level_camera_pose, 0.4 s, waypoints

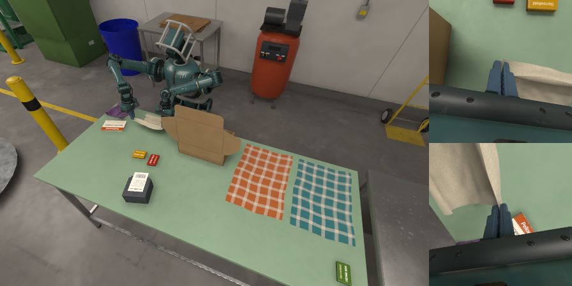R -515 922 1064, -1 100 -5, -36 -5 -93, 2. L -300 924 983, -14 91 -39, -93 1 36, 2. Base. Camera 1857, 2 74 68, 100 -2 0
R371731516499600495464495407002 L425731496486591461407501536002 B500500500

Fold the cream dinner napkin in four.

R370715519497599489464489407002 L424715498482585451407501536001
